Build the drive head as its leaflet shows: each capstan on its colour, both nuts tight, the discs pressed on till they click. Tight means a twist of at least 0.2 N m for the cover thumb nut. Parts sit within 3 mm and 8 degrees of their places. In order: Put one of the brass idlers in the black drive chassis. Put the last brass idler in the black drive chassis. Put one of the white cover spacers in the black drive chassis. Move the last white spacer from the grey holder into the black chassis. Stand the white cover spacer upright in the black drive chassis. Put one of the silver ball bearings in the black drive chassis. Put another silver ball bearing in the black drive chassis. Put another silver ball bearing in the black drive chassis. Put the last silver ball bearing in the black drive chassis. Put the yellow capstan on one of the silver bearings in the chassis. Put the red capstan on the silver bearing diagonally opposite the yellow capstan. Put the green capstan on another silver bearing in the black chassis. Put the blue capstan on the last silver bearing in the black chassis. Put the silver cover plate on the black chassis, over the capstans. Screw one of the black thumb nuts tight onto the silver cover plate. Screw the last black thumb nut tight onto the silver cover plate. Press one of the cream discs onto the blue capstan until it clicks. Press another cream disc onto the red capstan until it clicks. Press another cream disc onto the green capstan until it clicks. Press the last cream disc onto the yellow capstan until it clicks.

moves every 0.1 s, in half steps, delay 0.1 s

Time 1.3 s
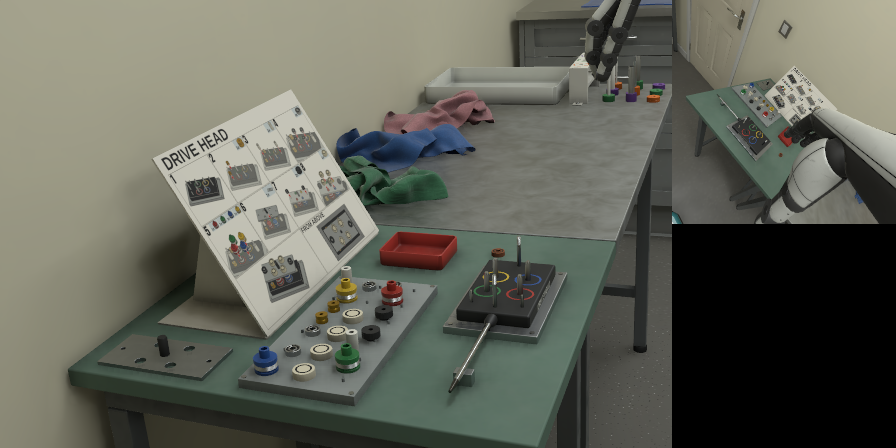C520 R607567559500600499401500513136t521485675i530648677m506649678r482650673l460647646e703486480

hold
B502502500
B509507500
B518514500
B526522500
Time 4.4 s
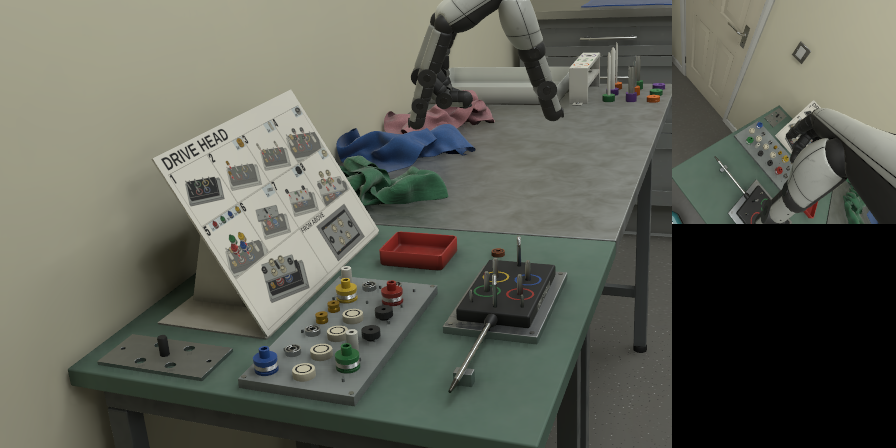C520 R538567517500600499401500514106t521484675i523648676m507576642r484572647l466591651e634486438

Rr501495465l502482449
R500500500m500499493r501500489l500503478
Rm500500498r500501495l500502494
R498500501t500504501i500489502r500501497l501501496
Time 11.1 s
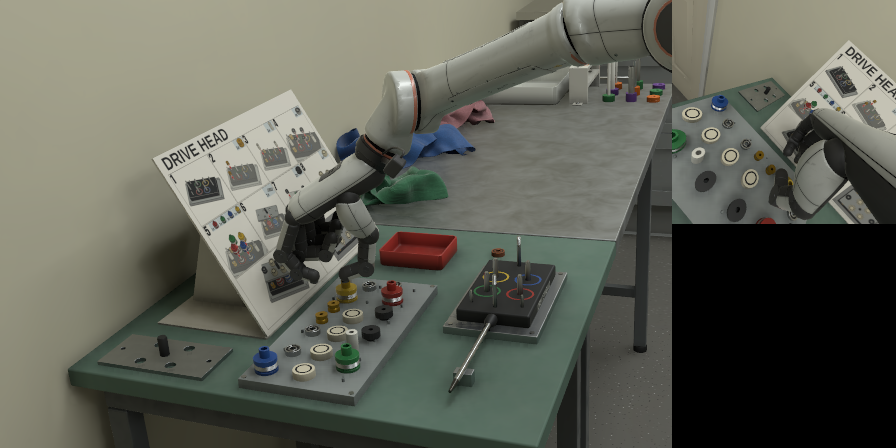C520 R486635552500600500402500517013t524542654i525591657m509562605r486557594l470556585e591540483

R503508493
R501510494503502501500
R502508499
R502508499500500500500
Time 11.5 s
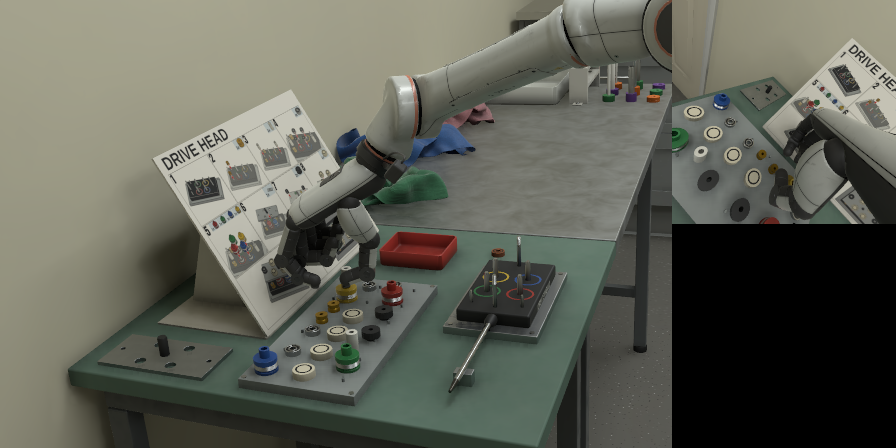C520 R486637551500600500402500518013t524542654i525591657m509562605r486557594l470556585e591540483

R502510499
R502510499
R502510499
R502510499
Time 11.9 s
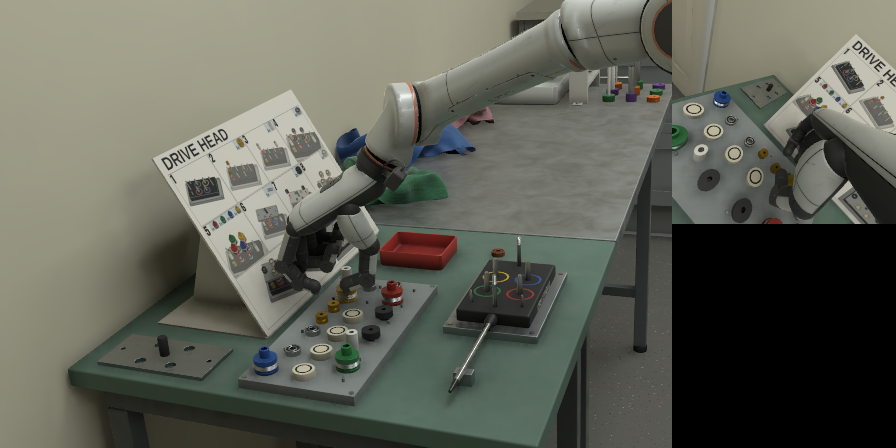C520 R486639551500600500402500518013t524542654i525591657m509562605r486557594l470556585e590540483

R502510499
R502508499
R502508499
R502508499
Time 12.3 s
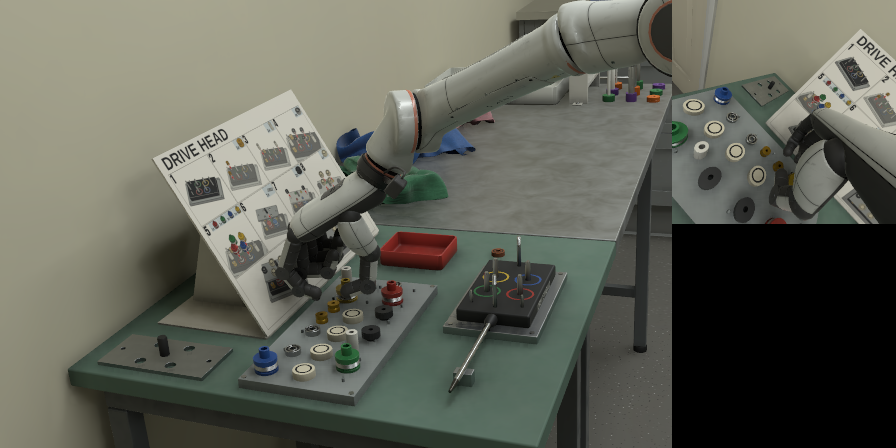C520 R486642551500600500402500518013t524542654i525591657m509562605r486557594l470556585e590541484

R502510499
R502510499
R502508499
R502508499
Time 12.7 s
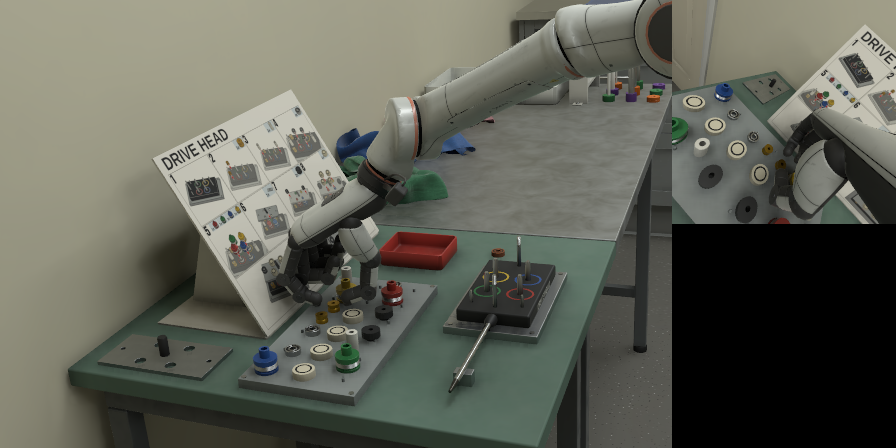C520 R486644551500600500402500518013t524542654i525591657m509562605r486557594l470556585e589541485

R502508499
R502506499
R502506499
R503506498
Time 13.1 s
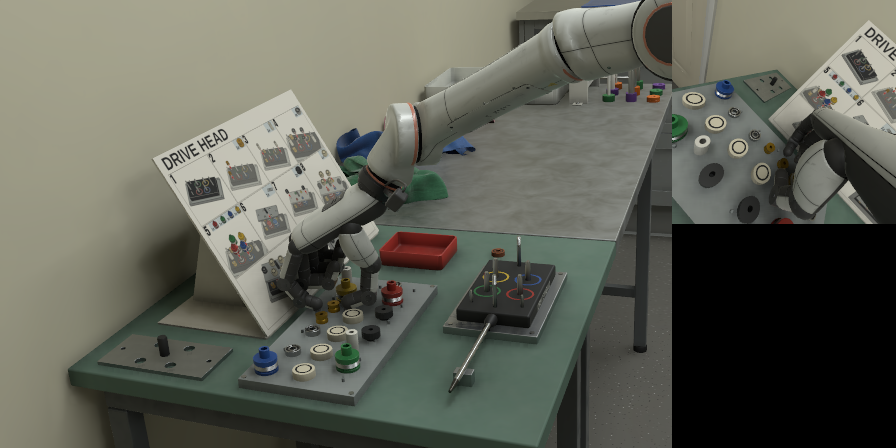C520 R486646551500600500402500518013t524542654i525591656m509562605r486557594l470556585e589541485

R502498499
hold
R502498499
hold
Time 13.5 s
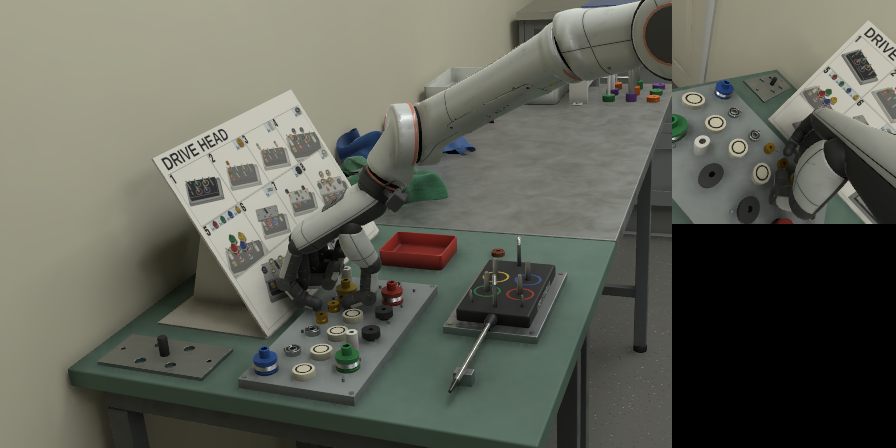C520 R486646551500600500402500518013t524542654i525591656m509562605r486557594l470556585e589541485

hold
Ri499499500
hold
R503498498
hold
R503498498
R503500498
hold
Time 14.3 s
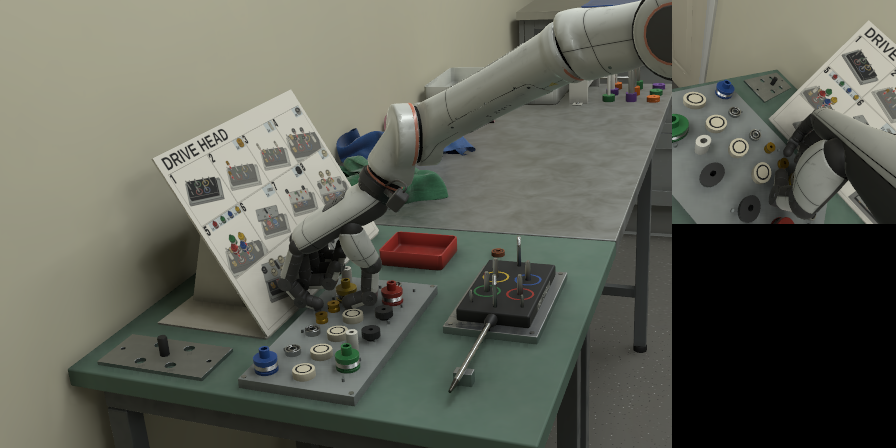C520 R486646551500600500402500518013t524542654i524591656m509562605r486557594l470556585e589541485

hold
Rt500504500i500496500
Rt500505500i500495500
Ri501495500
Rt500503500i501495500
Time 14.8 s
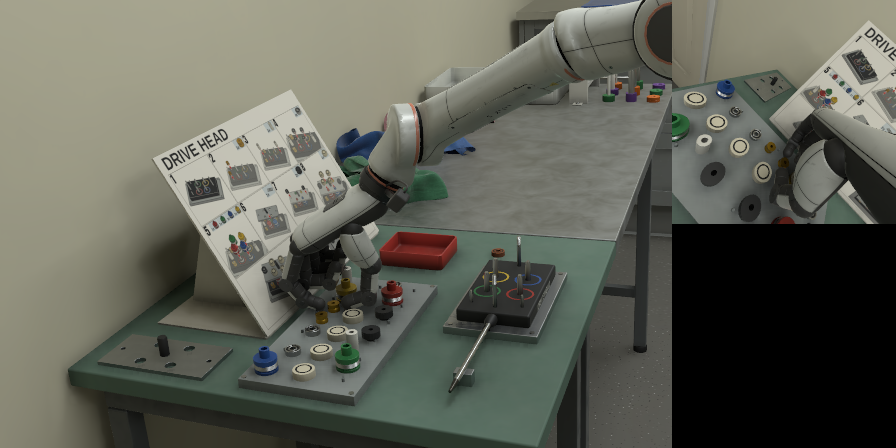C520 R486646551500600500402500518008t524545654i525588656m509561605r486557594l470556585e589541485

Ri501496500
Rt500502500i500496500
Rt500499500i499500500
Rt500502498i500497498m500500498r500500498l500500498
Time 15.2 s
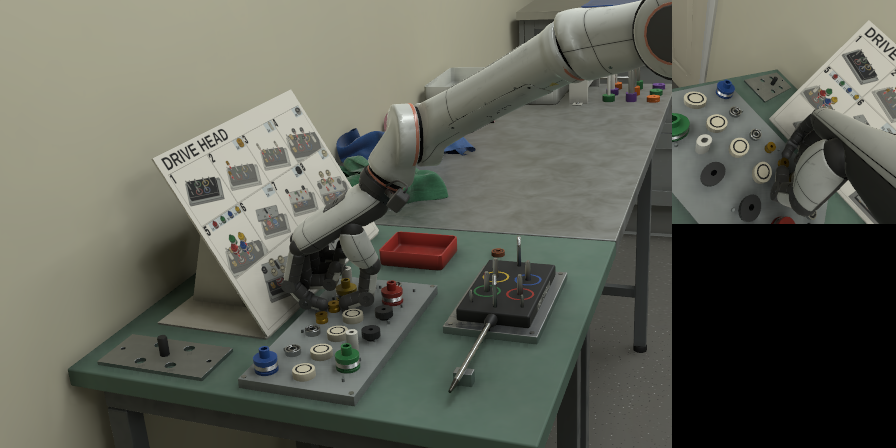C520 R486646551500600500402500518003t524548655i526584656m509561605r486557594l470556585e589541485

Rt501506497i501494497m500499495r500500496l500500496
Rt501508497i501493497r500500496l501500496
R502494499m500500495r500500496l501501496
R502488499t500508497i501493497m500500495r500500496l501501496
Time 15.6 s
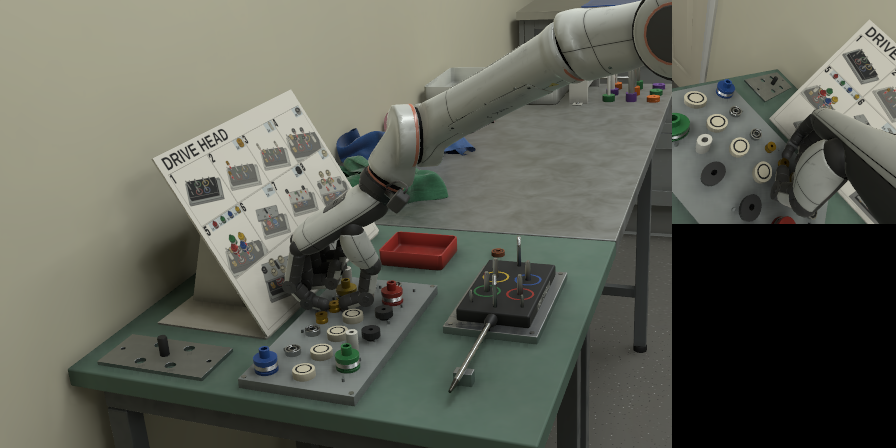C520 R486646551500600500402500518001t525549654i526582655m509561601r486557590l470556581e589541485

R505480497i501492497r500501496
R514472496t501508497m500500496r500501496l500501497
R531466492501498502500m500500496r500501496l500501497
R555460486499496503500
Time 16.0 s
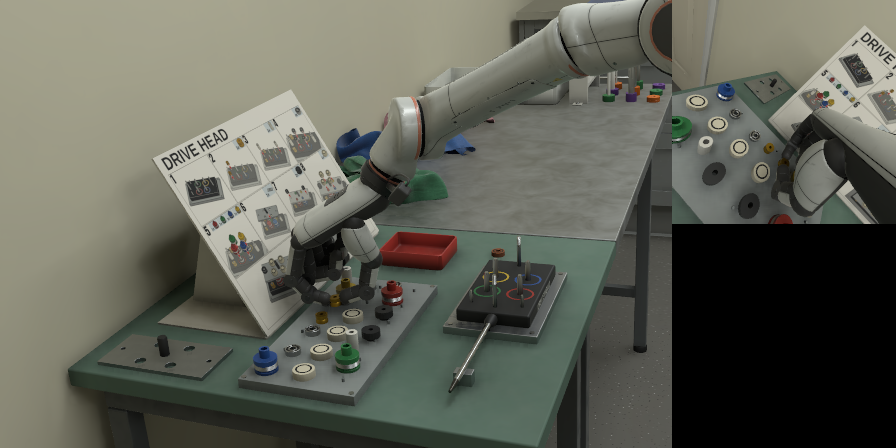C520 R487643551500600500402500518001t524549654i526582656m509561596r486557585l470557577e591540483

R575458481498496501500m500501496r500501497l500501497
R590458478500496500500
R597466474499494498500m500502498r499502498l500501498
R603474473497494499500
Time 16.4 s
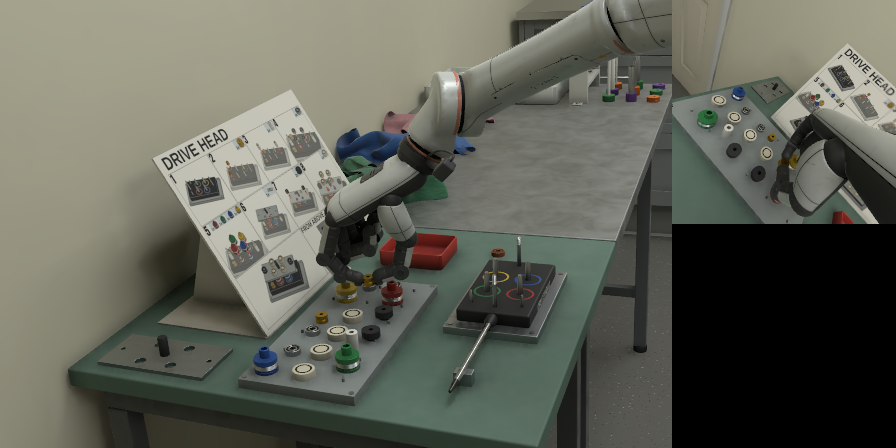C520 R502635547498600501401498515001t524549654i526582656m509562591r486558581l469559574e602534475

R602486474497494499500m500502499r499502498
R597502477499494498500
R588516478
R569520482496496498500
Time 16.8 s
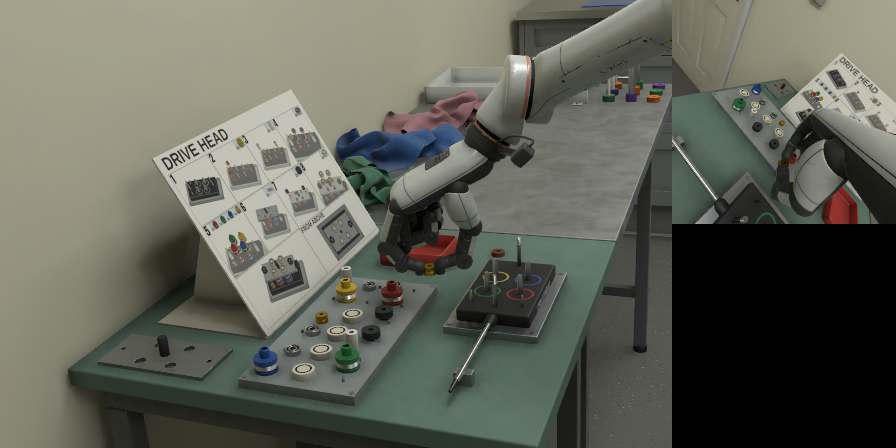C520 R524631542496600502401496511002t524549654i526582656m509564589r486560580l469559572e614530464

R549520488
R525516494498498497500
R511510495
hold
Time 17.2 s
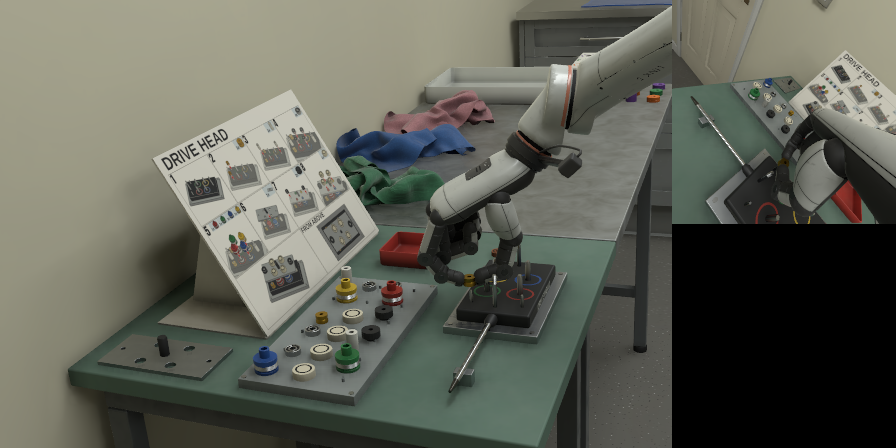C520 R535635539496600501401496509002t524549654i526582656m509564589r486560580l469559572e618529460

hold
R500500500
hold
hold
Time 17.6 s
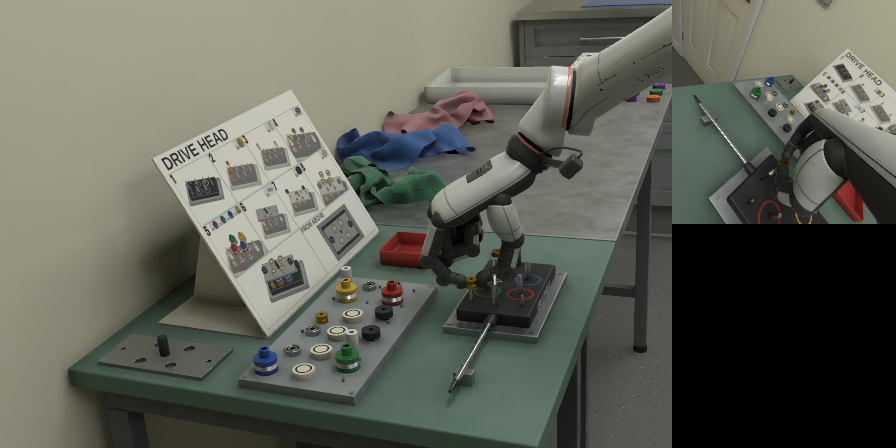C520 R535636539497600500400497509002t524549654i526582656m509564589r486560580l469559572e618529460

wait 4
R500500500
hold
hold
hold
R500500500
R499502498504500502500
R499506498
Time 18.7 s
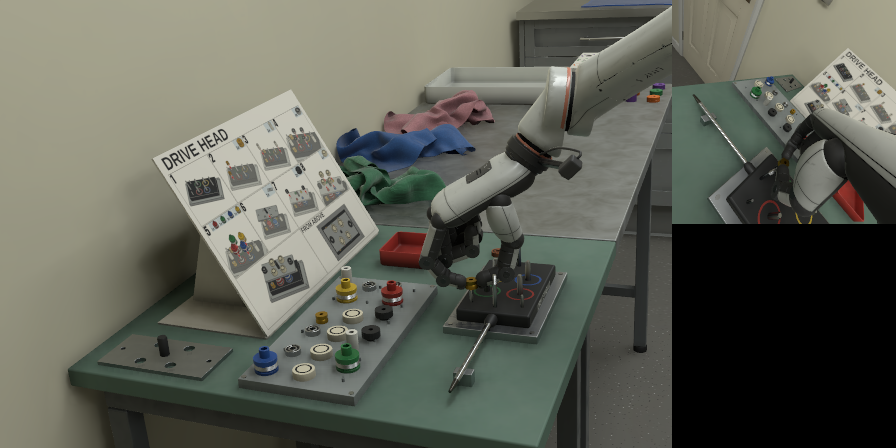C520 R535636539497600500400497509002t524549654i526582656m509564589r486560580l469559572e617529461

R501508497
R502510499
R500510500
R500510500t501507498i502491496
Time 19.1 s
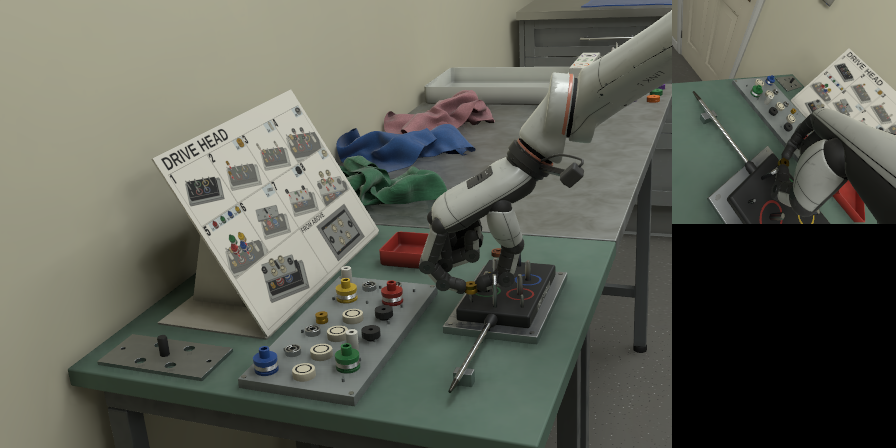C520 R535638539496600502400496509002t524549654i526582656m509564589r486560580l469559572e618529460

R502512499
R502512499
R500510500
R500508500
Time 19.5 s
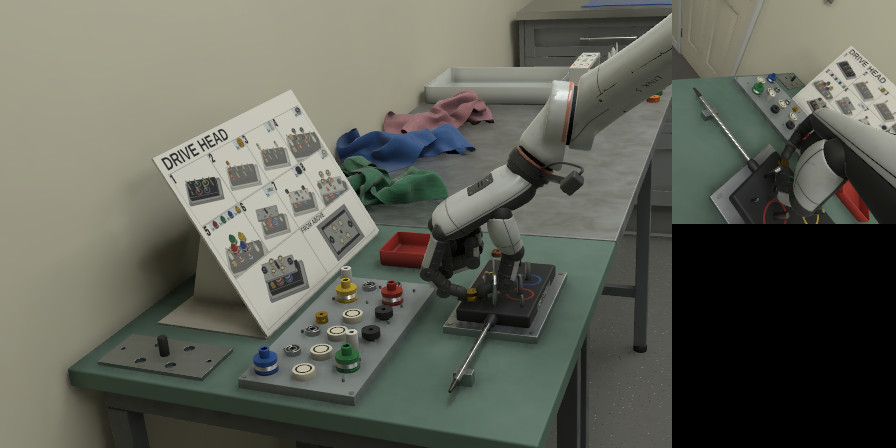C520 R535641539496600502401496509003t525549654i526581656m509564589r486560580l469559572e617530462

R500504500
R502502499
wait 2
Rt500504499i500496498
R500500500t500501500i500499500
